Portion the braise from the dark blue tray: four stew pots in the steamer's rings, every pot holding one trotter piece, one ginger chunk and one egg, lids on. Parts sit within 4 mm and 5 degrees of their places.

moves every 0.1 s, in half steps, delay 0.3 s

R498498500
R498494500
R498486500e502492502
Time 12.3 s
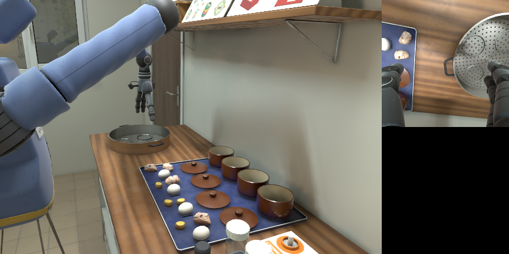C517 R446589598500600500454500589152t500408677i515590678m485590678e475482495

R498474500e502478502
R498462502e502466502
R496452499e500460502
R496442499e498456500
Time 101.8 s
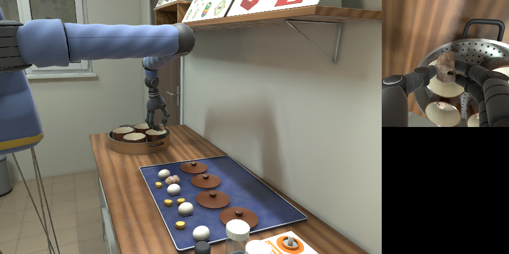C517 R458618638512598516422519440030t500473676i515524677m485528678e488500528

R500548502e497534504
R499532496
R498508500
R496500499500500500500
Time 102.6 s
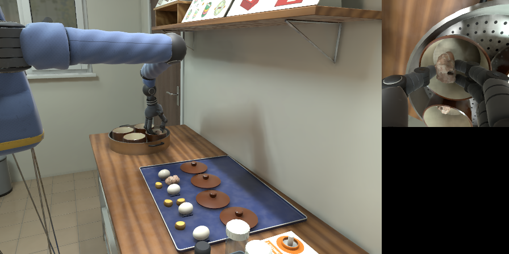C517 R454631649513598518423521440030t500473676i515524677m485528678e480508540

Rt500499500i500501500m500501500
Rt500498500i500502500m500502500
Rt500497500i500503500m500503500
Rt500497500i500503500m500503500
Ri500504500m500502500
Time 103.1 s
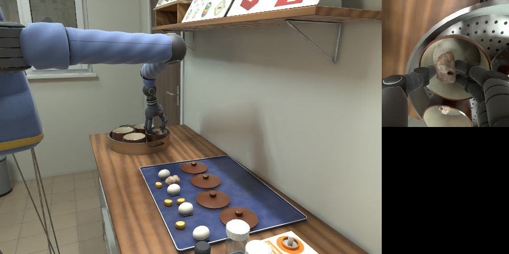C517 R454631649513598518423521440032t500472676i515525677m485529678e480508540

Rt500498500i500504500
hold
Rt500499500
hold
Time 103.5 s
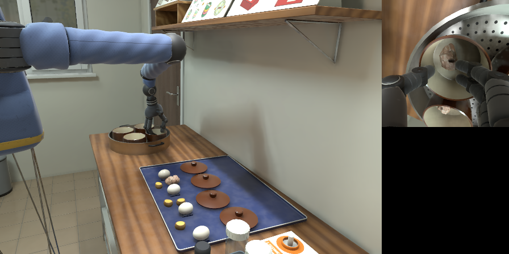C517 R454631649513598518423521440039t500469676i515528677m485532679e480508540

hold
R498462498
R500430490
R507428458498490500500m500499499
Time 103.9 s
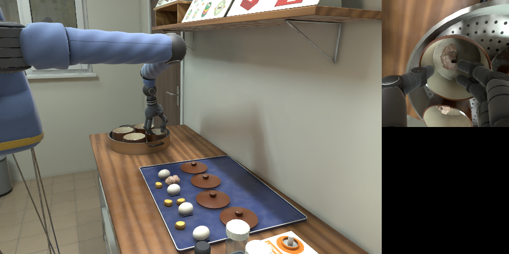C517 R454631649513598518423521440041t500468676i515531677m485532679e480508540

R514454423494482501500
R521476400494476501500i500501501
R523492390494472501500e550480416
R523500386491472502500
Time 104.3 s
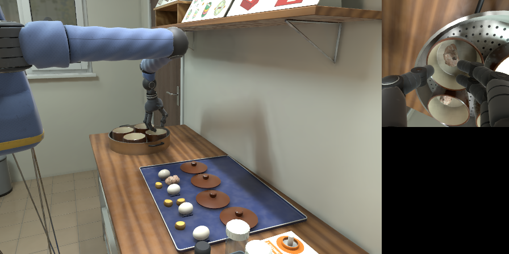C517 R455621645513598518424521438042t500467676i515531677m485532678e483502536

R523500388491472502500
R521504390491472502500
R521504388492472500500
R521508386492472500500e533490409
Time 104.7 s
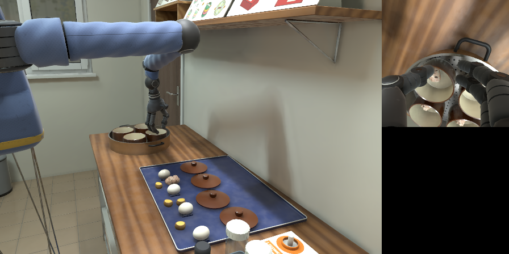C517 R460618623509598516437518425042t500467676i515532678m485531678e494496518

R523508388493474503500
R523508390493474503500
R521510388492472500500
R521512390492472500500
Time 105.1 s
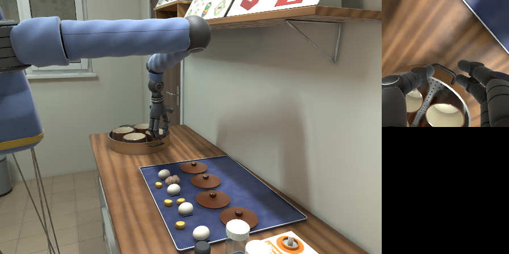C517 R465619600506599513454515413042t500467676i515532678m485531678e502494498

R521514390492472500500e514498411
R523514390491472502500e513496407
R522512392492474500500e509500408
R522512392494474501500e505504405
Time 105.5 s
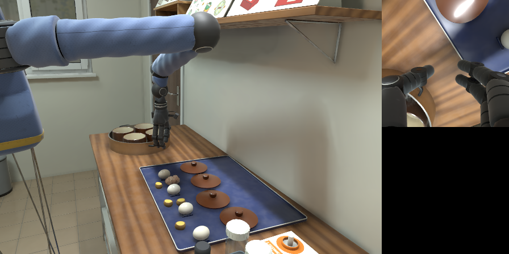C517 R470621576503599510472510405042t500467676i515532678m485531678e507494478

R521516390492472500500e504508403
R522510392492472500500e499504404
R518516393492474500500e497506407
R517510408494478501500e495504417
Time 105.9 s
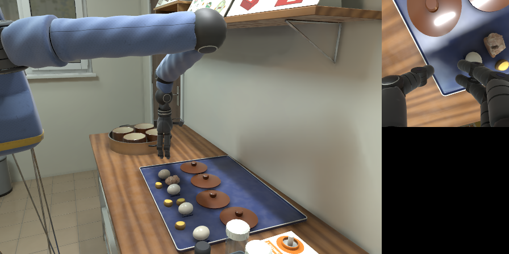C517 R475625553501600506492506401042t500467676i515532678m485531678e509494458

R513506427494482501500
R505506458496490501500
hold
R498496500
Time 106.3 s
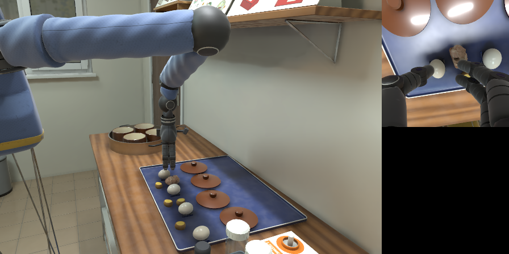C517 R480628531500600502511502401042t500467676i515532678m485531678e508494438

hold
hold
hold
R502500500500484500500t500492500i500507499m500508500
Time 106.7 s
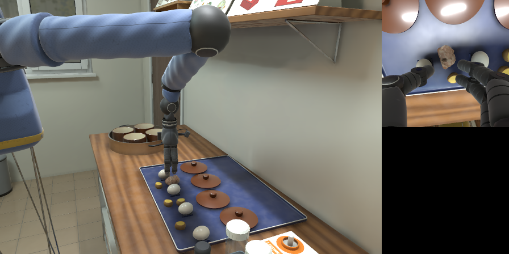C517 R481629525500600500515500401042t500467676i515532678m485531678e508494434

R506504501500470500500
R506506501500464500500t500494500i500506500
R506506501500464498500
R506506501500464498500
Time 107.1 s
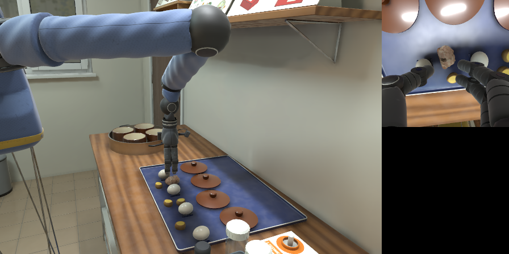C517 R481629525500600500519500402044t500466676i515533678m485532678e508494434

R504508501500462500500
R502508500500462500500
R502508500500464500500
R500508500500464500500e499518494
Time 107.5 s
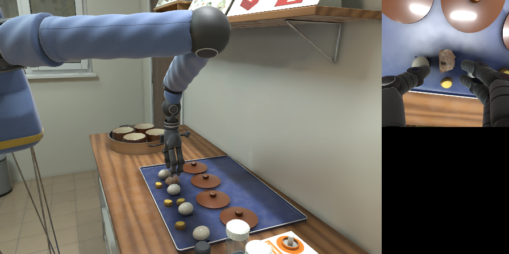C517 R483631525500600500544500410056t500460676i515539678m485539678e508495434

R500512500500464500500e499536484
R498522500500472500500
R498532500500480500500
R498536502500488498500
